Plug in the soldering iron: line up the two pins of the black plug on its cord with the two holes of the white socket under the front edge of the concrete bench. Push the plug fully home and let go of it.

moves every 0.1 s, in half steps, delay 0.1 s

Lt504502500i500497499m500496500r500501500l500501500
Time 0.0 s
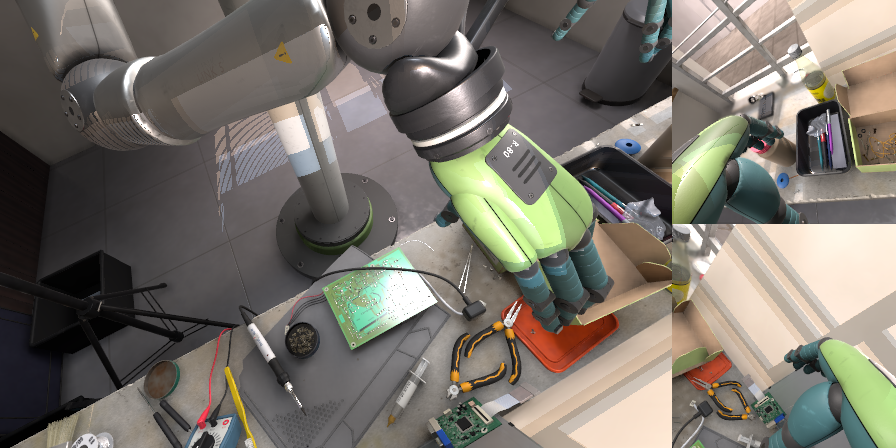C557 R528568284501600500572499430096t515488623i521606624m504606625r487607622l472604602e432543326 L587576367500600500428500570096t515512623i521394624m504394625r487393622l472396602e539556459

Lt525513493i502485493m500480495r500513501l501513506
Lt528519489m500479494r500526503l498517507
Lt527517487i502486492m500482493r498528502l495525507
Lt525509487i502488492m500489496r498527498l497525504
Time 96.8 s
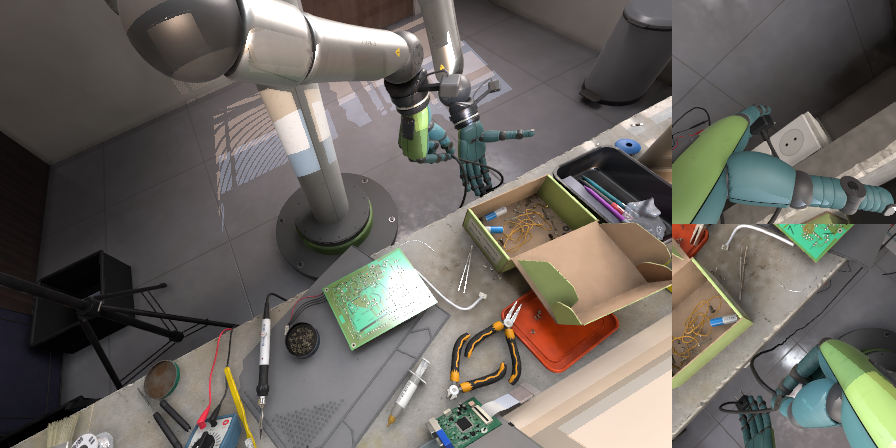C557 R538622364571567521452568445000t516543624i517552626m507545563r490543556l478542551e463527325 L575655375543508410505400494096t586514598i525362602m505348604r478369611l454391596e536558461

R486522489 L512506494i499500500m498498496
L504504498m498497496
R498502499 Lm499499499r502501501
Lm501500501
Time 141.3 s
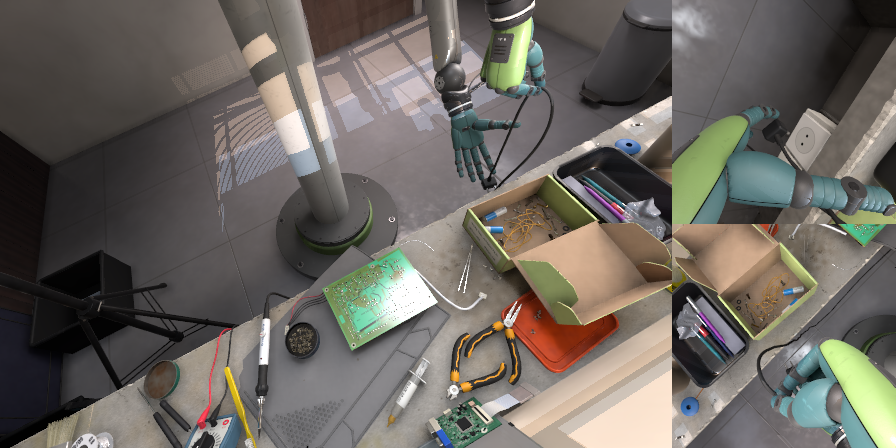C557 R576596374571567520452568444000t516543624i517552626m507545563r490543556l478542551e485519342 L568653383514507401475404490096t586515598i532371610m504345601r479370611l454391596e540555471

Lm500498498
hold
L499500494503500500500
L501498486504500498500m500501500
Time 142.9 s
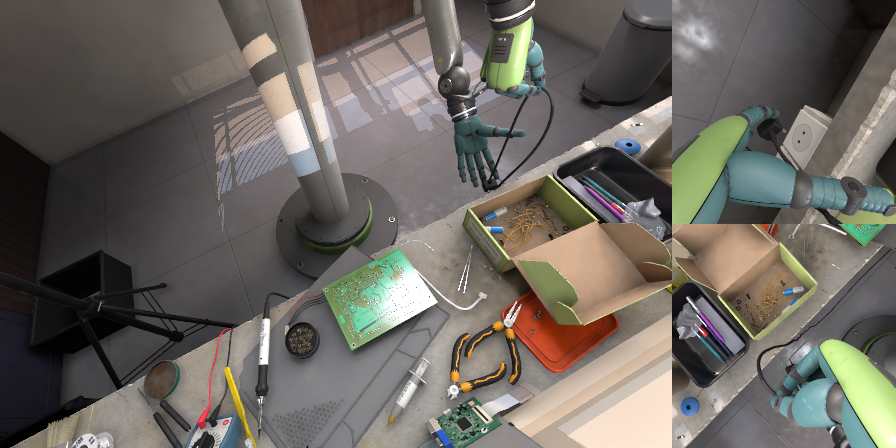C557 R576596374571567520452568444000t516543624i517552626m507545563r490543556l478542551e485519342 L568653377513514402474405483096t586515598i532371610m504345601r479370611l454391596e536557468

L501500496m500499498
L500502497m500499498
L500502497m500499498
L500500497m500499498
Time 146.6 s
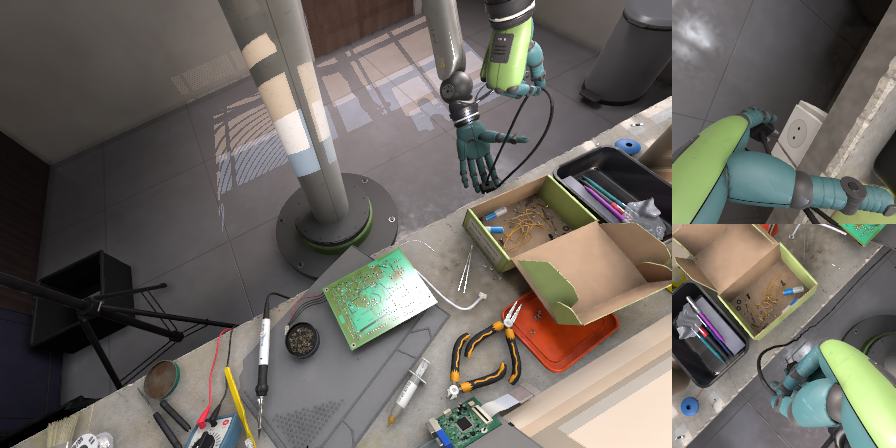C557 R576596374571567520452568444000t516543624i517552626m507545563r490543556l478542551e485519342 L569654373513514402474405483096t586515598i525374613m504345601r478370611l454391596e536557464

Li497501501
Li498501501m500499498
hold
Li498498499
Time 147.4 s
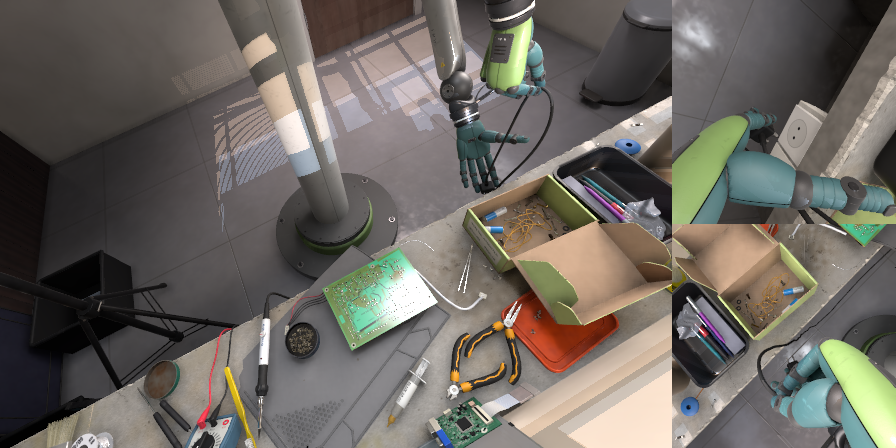C557 R576596374571567520452568444000t516543624i517552626m507545563r490543556l478542551e485519342 L569654373513514402474405483096t586515598i524373613m504347603r478370611l454391596e536557464

L500500500499498502500i499499499m500499498
R501500498 L503500500498496503500i499499499m500499498
L507500498496492505500m500499498
R501500496 L511500499495488506500i499498499m500499498
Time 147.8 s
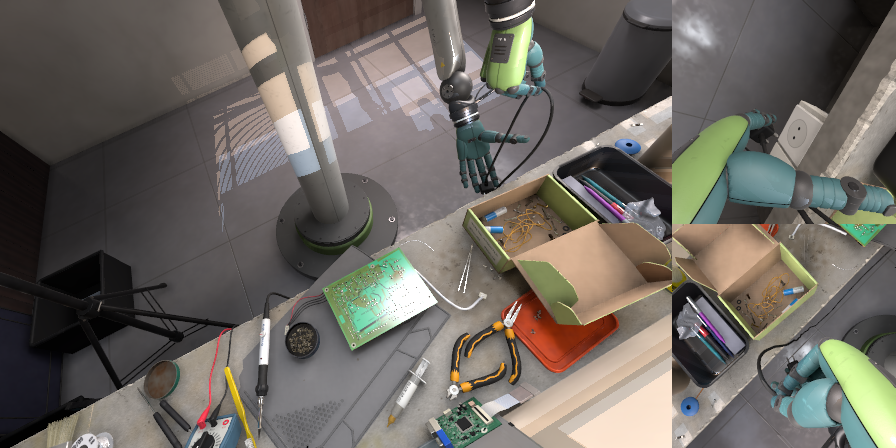C557 R576596374571567520452568444000t516543624i517552626m507545563r490543556l478542551e485519342 L569654373514513402476404484096t586515598i524373613m504349606r478371611l454391596e537557463

R501502496e504492498 L512502497495484509500m500499498
R502502494e505490497 L515502497494482511500
R502500494e504492498 L514502496493482509500m500499498
R502500494e504494498 L512502497493482509500
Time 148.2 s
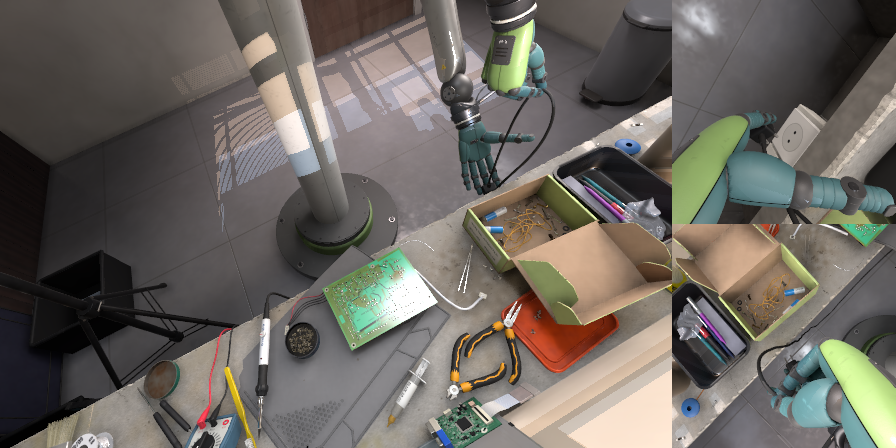C557 R576597373571567520452568444000t516543624i517552626m507545563r490543556l478542551e485518342 L572654372524511404483403485096t586515598i524372613m504350607r478371611l454391596e536558461

R502502494e503494500 L512502497494482511500m499499498
R502502497e503494500 L514502498494482511500
R502502494e503494500 L512504497494484511500
R502500494e503494500 L512504497494484511500m499499498
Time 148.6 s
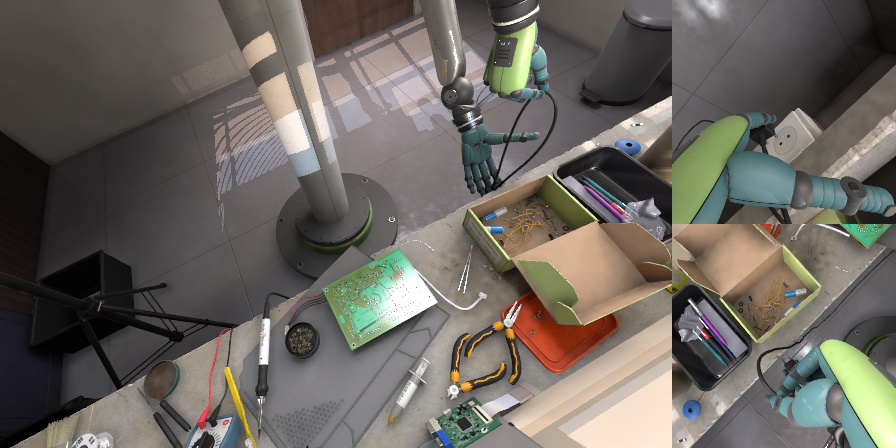C557 R577597372571567520452568444000t516543624i517552626m507545563r490543556l478542551e486516342 L575654372537508407493401488096t586515598i524372612m504351608r478371611l454391596e535558459

R501500496e503494500 L512502497493484509500
R502500497e503494500 L510502497494484508500
Re503496500 L507502498497488508500m500498498
R501500498 L504502498498492506500
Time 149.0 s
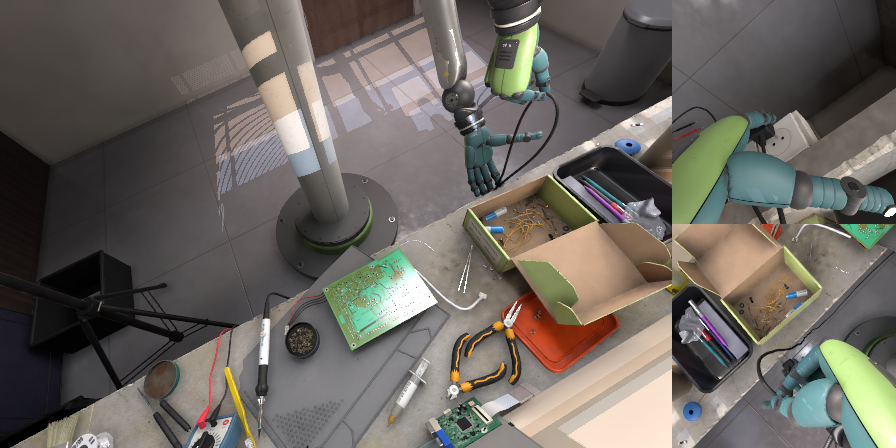C557 R577597371571567520452568444000t516543624i517552626m507545563r490543556l478542551e487515342 L578654371547507412501400493096t586515598i524372612m504352608r478371611l454391596e534558455

Li499499499
L500500500i499499499
Li499499499m500499499
Li499498499
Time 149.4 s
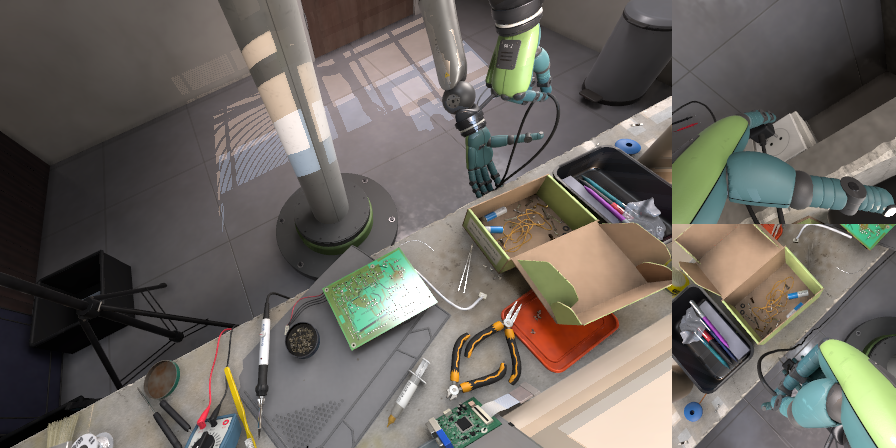C557 R577597371571567520452568444000t516543624i517552626m507545563r490543556l478542551e487515342 L579655371550507414504400494096t586515598i524371612m504350606r478370611l454391596e534558455

Lm500499499
Li499500500m500499499
Li499501501m500499499
Lm500499499
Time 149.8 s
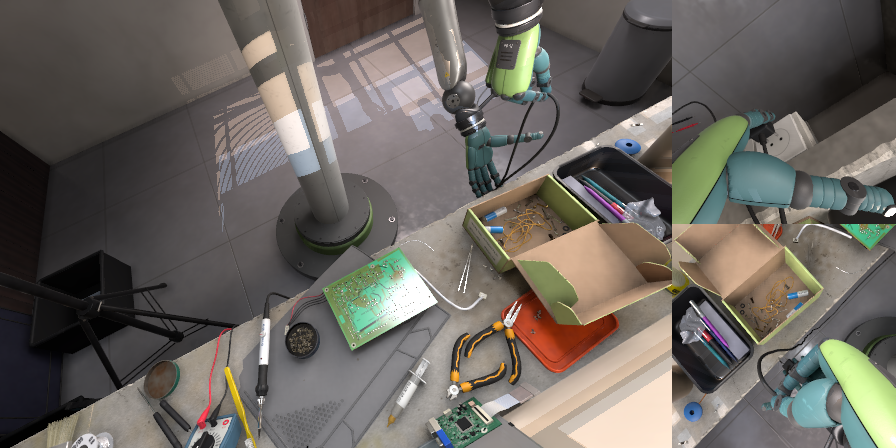C557 R577597371571567520452568444000t516543624i517552626m507545563r490543556l478542551e487515342 L579655371550507414504400494096t586515598i524370611m504349605r478370611l454391596e534558455

R501500496 L501500496m500499499
R503500492e504488498 L503500492i499499499m500499499
R505500491e507484498 L503500490m500499499
R505500491e506486499 L503500492m500499499
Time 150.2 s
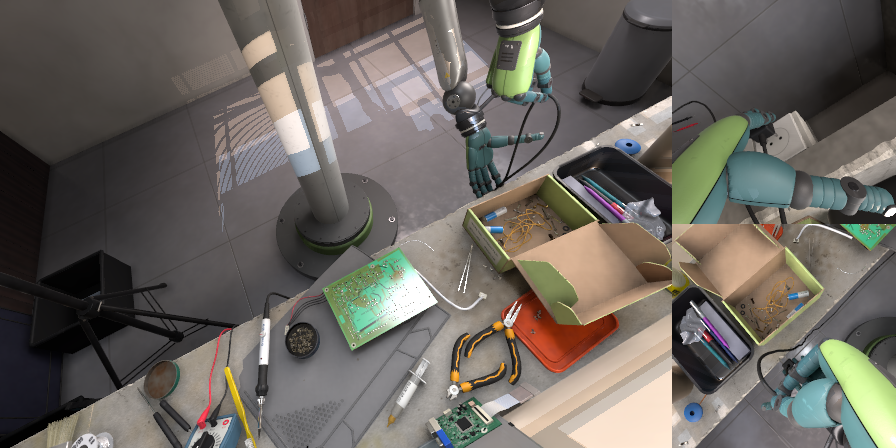C557 R577597370571567520452568444000t516543624i517552626m507545563r490543556l478542551e487514341 L579655370550507413504400494096t586515598i524371611m504348604r478370611l454391596e534558454

R503500492e504490498 L505498494m500499499
R502498494e504490498 L505500494i499498499m500499499
R501500496e503492500 L502500494m500499499
Re503494500 L501500496m500499499
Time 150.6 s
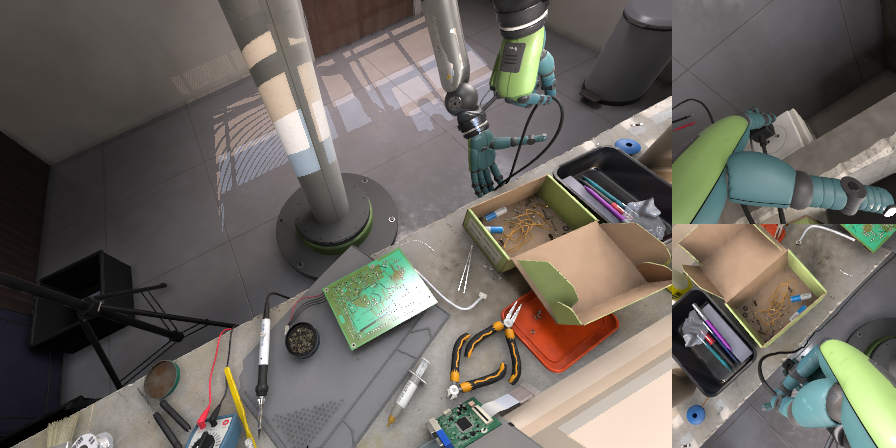C557 R578597368571567520452568444000t516543624i517552626m507545563r490543556l478542551e489512341 L580655369550507414504400494096t586515598i524372612m504347603r478370611l454391596e535558451

R501500498 L501500496i499499499m500499499
L502500494i499499499m500499499
L503500492m500499499
L505500491i499500500m500499499
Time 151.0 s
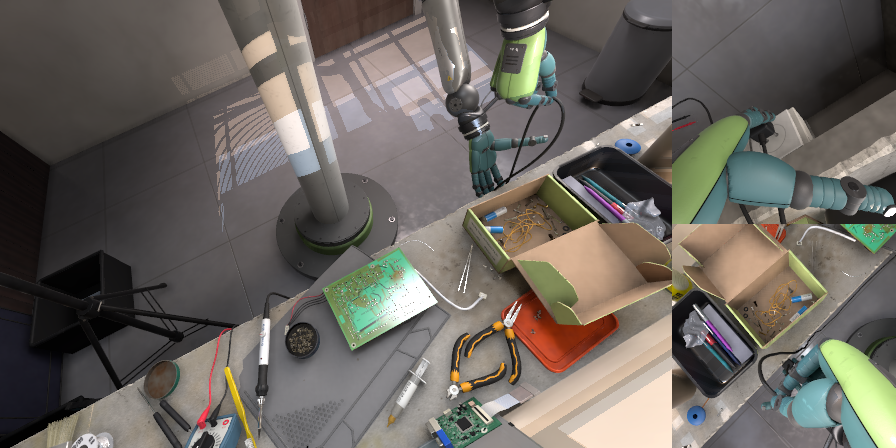C557 R578597368571567520452568444000t516543624i517552626m507545563r490543556l478542551e489511341 L580655368550507414504400494096t586515598i524370611m504346601r478370611l454391596e535557450

R500502500 L505500491i498502501m500499499
L505498491i498501501m500499499
L505498491m500499498
L503498490i499501501
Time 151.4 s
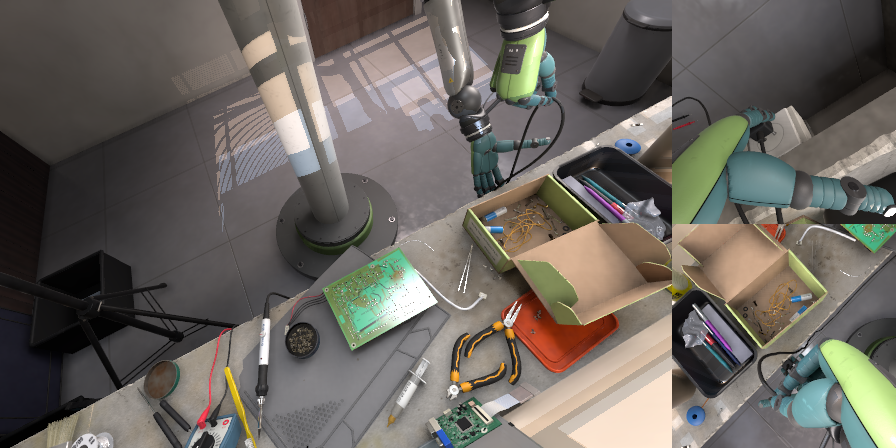C557 R578598368571567520452568444000t516543624i517552626m507545563r490543556l478542551e489511342 L581655366550508414504400493096t586515598i524369610m504345600r478370611l454391596e535557447

hold
hold
Li499500500
Li499499499
Lt504483502i504495494m501511511r501495496l499495496
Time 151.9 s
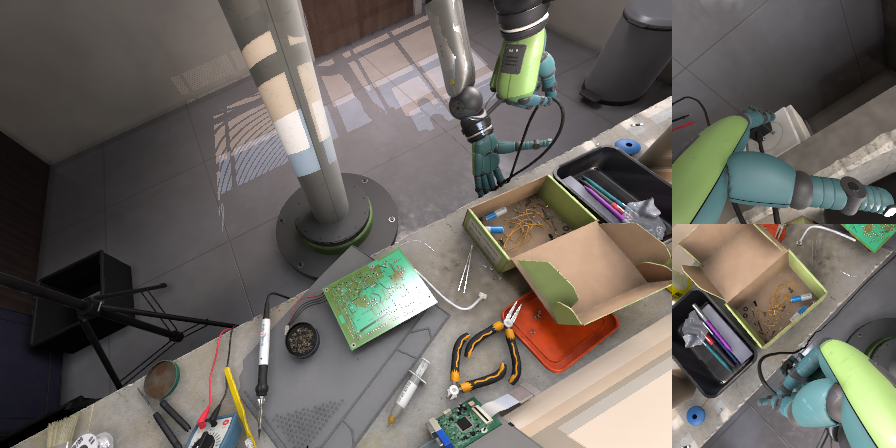C557 R578598368571567520452568444000t516543624i517552626m507545563r490543556l478542551e489511342 L582655366550508414504400493096t586515598i524370611m504345600r477370611l454391596e535557445

L500496497t504441501i509495494m501513513r502494495
L498498499t488408491i506494493m501514513r502493494
L501494496t480419488i505498498m501511508r501497497
L502492494i501500500m501511508r499500500
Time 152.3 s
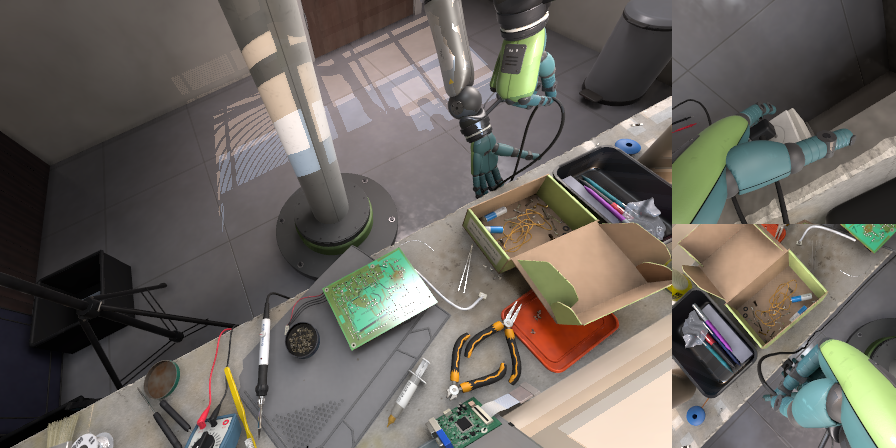C557 R578598368571567520452568444000t516543624i517552626m507545563r490543556l478542551e489511342 L581656367549509414504400492072t588446597i532364604m506353610r479363605l453386593e535557446

L501492496t490484495m500510506r499501501
Lt493493498i500501501m500505503
L500494500m500505502
Lm499505503
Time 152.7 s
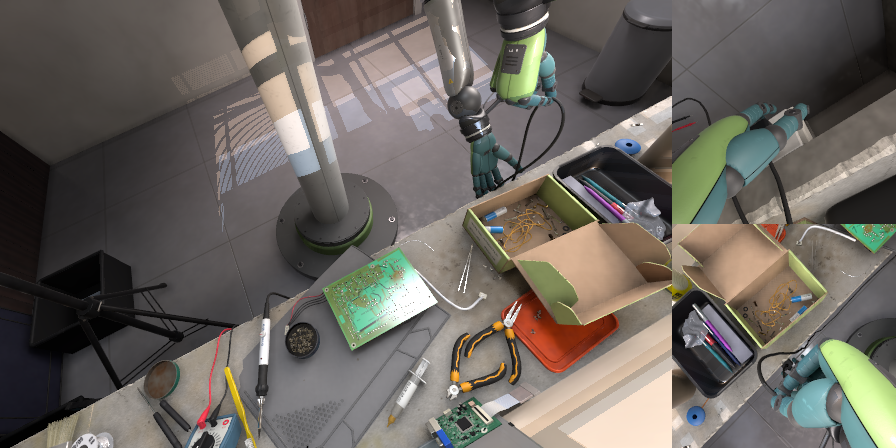C557 R578598368571567520452568444000t516543624i517552626m507545563r490543556l478542551e489511342 L581655367550508413504400493038t571415588i533365605m506358612r478364606l453386592e535557446

R500500500 L498498506
L493498512m499503503
L491498521
L488498528m500503503
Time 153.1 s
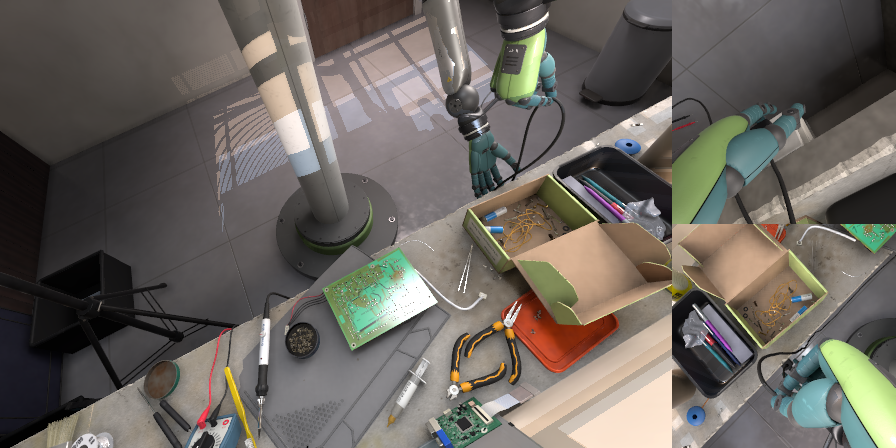C557 R578598368571567520452568444000t516543624i517552626m507545563r490543556l478542551e489511342 L580655368550507414504400494035t569413587i533365605m506359613r478364606l453386592e535557449

L479502529500502500500
L471506530500506500500m500501502
L467510520502510501500m500496498
L468512508502512501500m500494496
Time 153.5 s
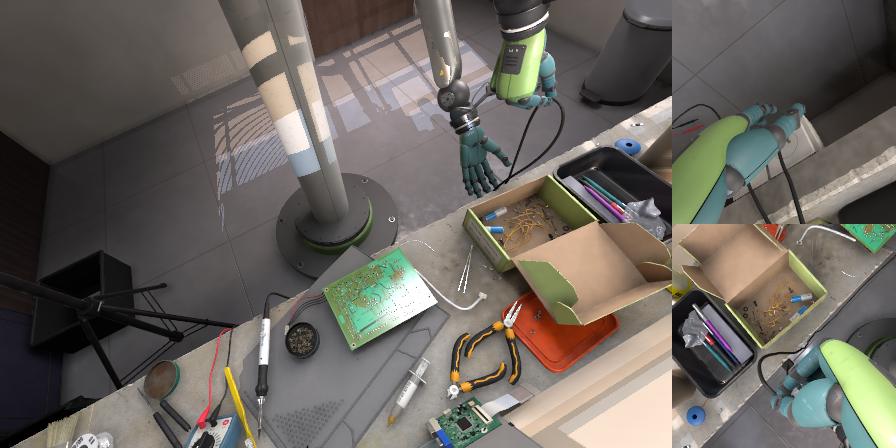C557 R578598368571567520452568444000t516543624i517552626m507545563r490543556l478542551e489511342 L575656374547507412504400494034t569413587i533365605m506361615r478364606l453386592e533559458

L473510502502510501500m500495496
L479508501502508501500
L487506500500506500500
hold
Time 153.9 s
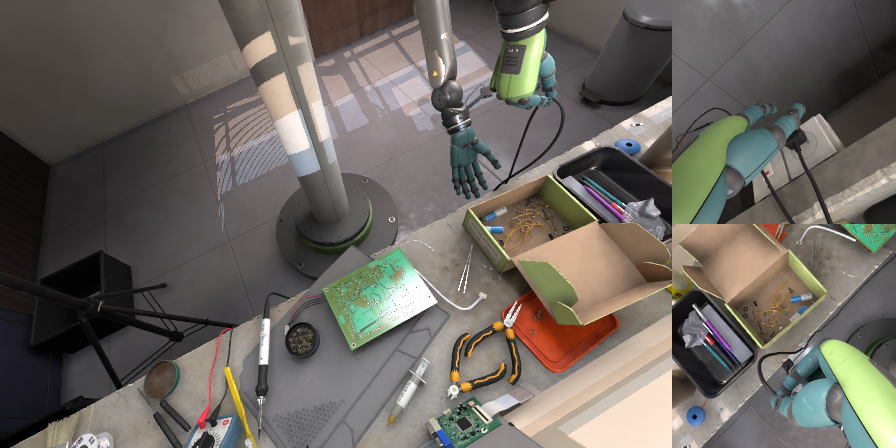C557 R578598368571567520452568444000t516543624i517552626m507545563r490543556l478542551e489511342 L569658375541509409504400492037t569413587i533365605m506356611r478364606l453386592e534558459

L500500500
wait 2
Lt499498498i499499499
Lt496493495i497496497m500497498r501499499l500499500
Lt495490492i495493494m499494494r502496496l502497498
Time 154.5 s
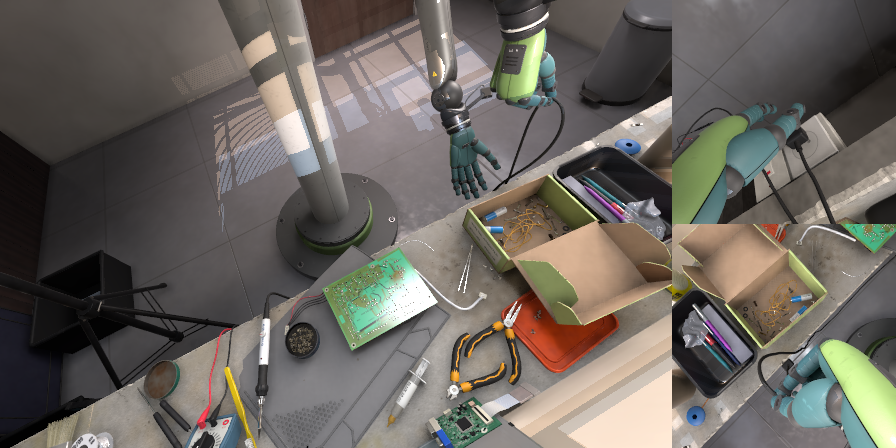C557 R578598368571567520452568444000t516543624i517552626m507545563r490543556l478542551e489511342 L569658375540508409503400493037t569412587i533365605m506356611r478364606l453386592e534558459

Lt490487490i495493493m499493492r503493493l504495495
Lm499495494r503493493l506495496
Lt492494496m499496496r502495495l505495495
Lt495497498
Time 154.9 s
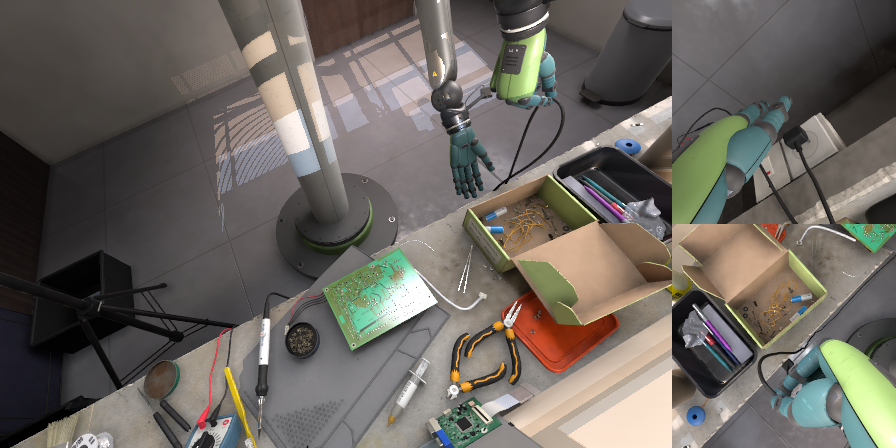C557 R578598368571567520452568444000t516543624i517552626m507545563r490543556l478542551e489511342 L569658375540508409504400493031t560399576i527358598m505348604r481357600l458382591e534558459

Lt497500502i500503503m500506506r501500500
Lt498507509i501513512m500548525r502523517l500504504
Lt493515515i502520517m501598507r505576519l505539516
Lt484520516i502524517m501602459r507603482l514575498
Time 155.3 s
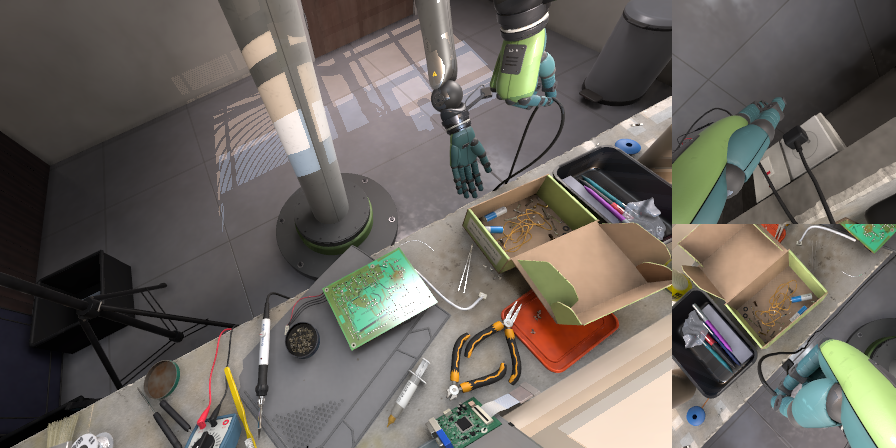C557 R578598368571567520452568444000t516543624i517552626m507545563r490543556l478542551e489511342 L569658375540508409504400492023t555399578i527361602m504360614r483360602l461382591e534558459

Lt479518512m501563439r506578445l516574463
Lt485510504m500517458r503533447l506542450
Lt493502498i500506503m500501488l505509468
Lt499502500i500506503m500499495r500500494l504499491
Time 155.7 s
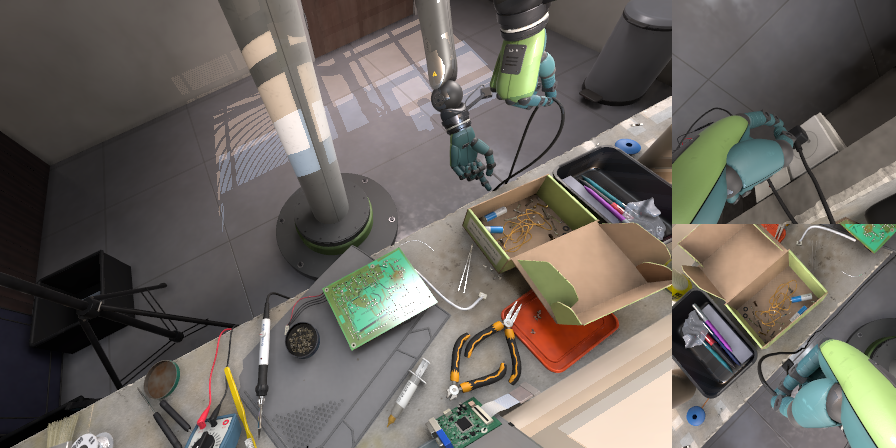C557 R578598368571567520452568444000t516543624i517552626m507545563r490543556l478542551e489511342 L569658375540508409504400493000t534419595i529385618m505461569r490463568l475465567e534558459

Lr500499495l501499496
L503500492t500503502
L505498484t500502500r500500498l500500498
L507496478r500500499l500499499
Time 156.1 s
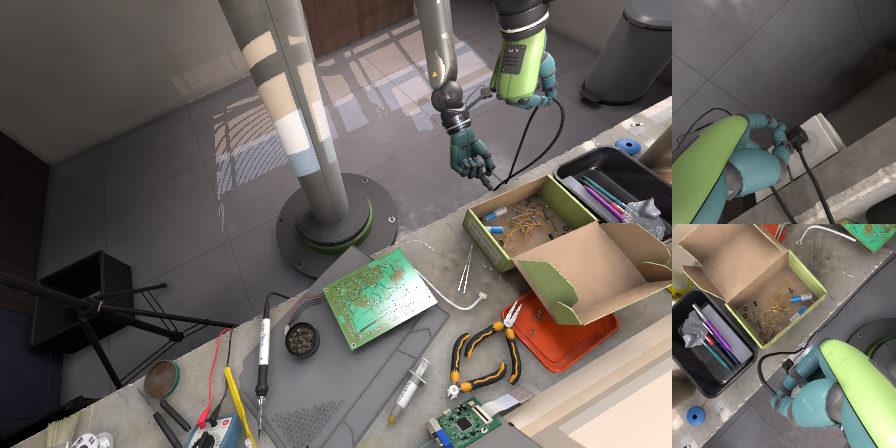C557 R578598368571567520452568444000t516543624i517552626m507545563r490543556l478542551e489511342 L570658374540508409504400492000t533421595i529390621m505460565r490462560l478463555e535558458

L506498482
L506500487
L506498487
L506496487
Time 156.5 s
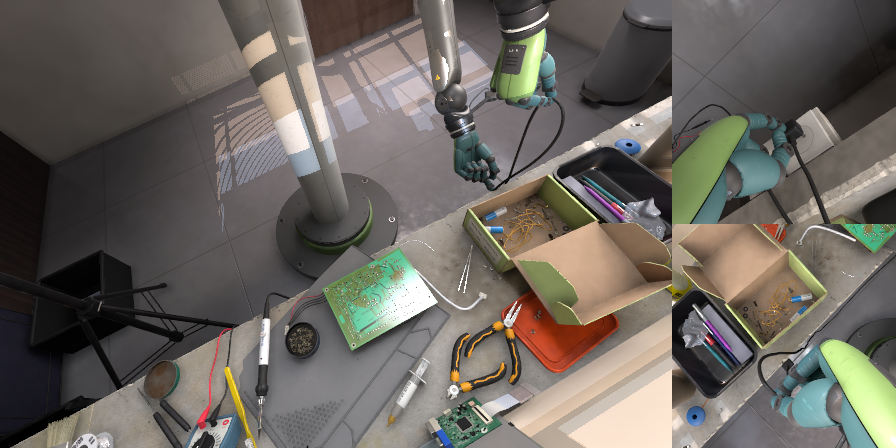C557 R578598368571567520452568444000t516543624i517552626m507545563r490543556l478542551e489511342 L571657371540508409504400493000t533422594i529390621m505460564r490462559l478462554e535558454

L504496488
L506494487
L507492485
L506490482
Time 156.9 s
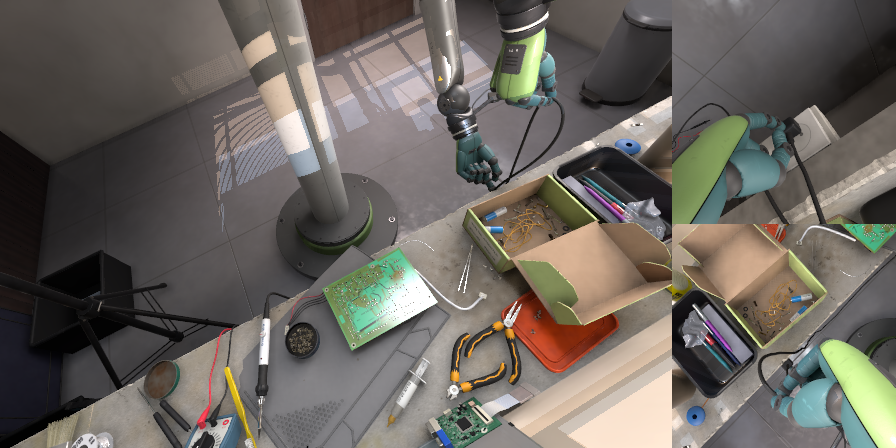C557 R578598368571567520452568444000t516543624i517552626m507545563r490543556l478542551e489511342 L572657369540510409504400491000t533422594i529388620m505460564r490462559l478462554e535558452

L508488481
Li500503502
Li500504502
L502492491i500505503
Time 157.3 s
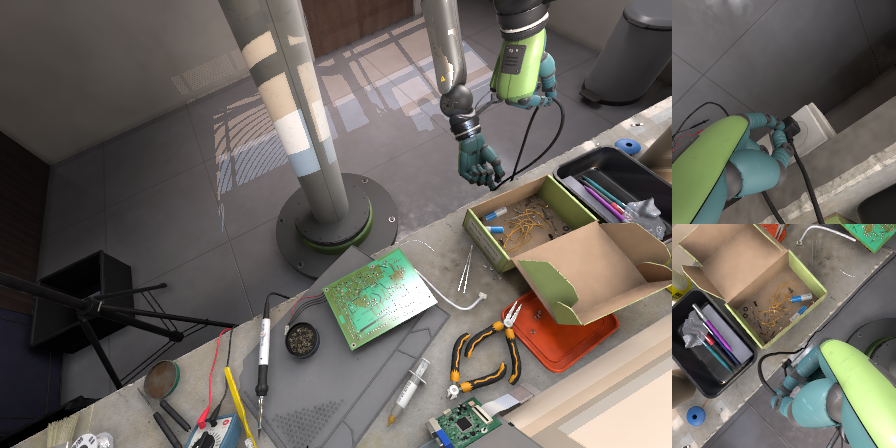C557 R578598368571567520452568444000t516543624i517552626m507545563r490543556l478542551e489511342 L573657367540510409504401491000t533422594i529387620m505460564r490462559l478462554e535557451

Li500506503
hold
L504490485i500504502
L506488482
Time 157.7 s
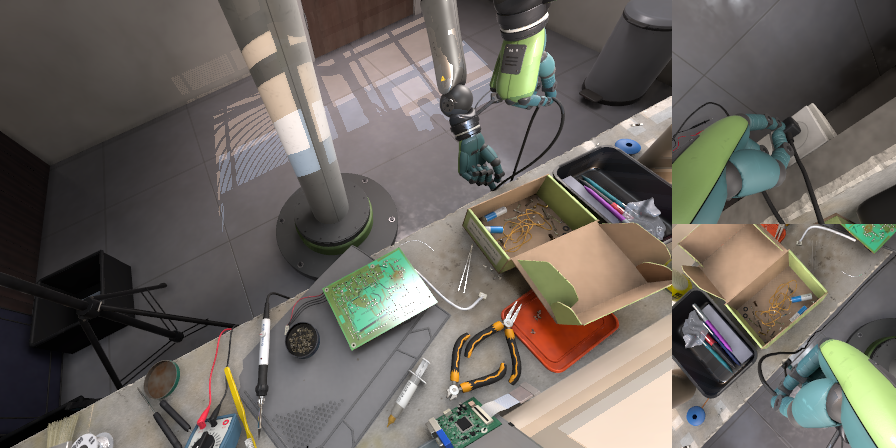C557 R578598368571567520452568444000t516543624i517552626m507545563r490543556l478542551e489511342 L573657367540511409505401490000t533422594i529388621m505460564r490462559l478462554e535557452

L507486478i500505502
L510486475
L510484472
L509480469
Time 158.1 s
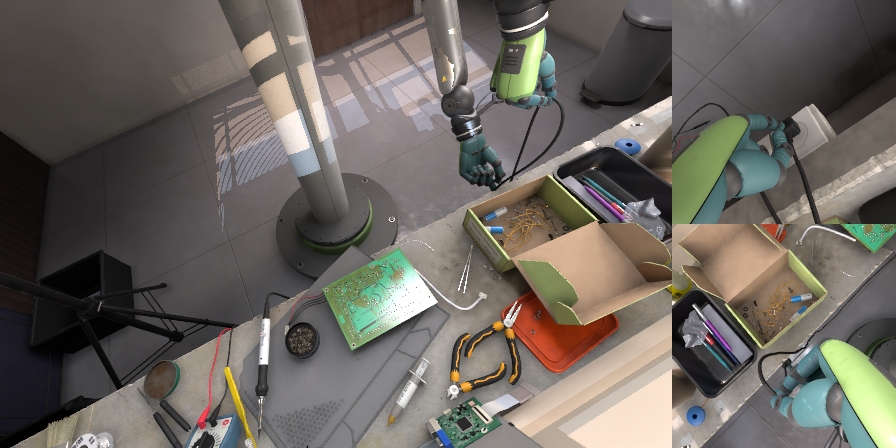C557 R578598368571567520452568444000t516543624i517552626m507545563r490543556l478542551e489511342 L573657367540513409506401489000t533422594i528387621m505460564r490462559l478462554e535557450

L510478467i501506502
L510478467
Li501510503
L506476469i501512504
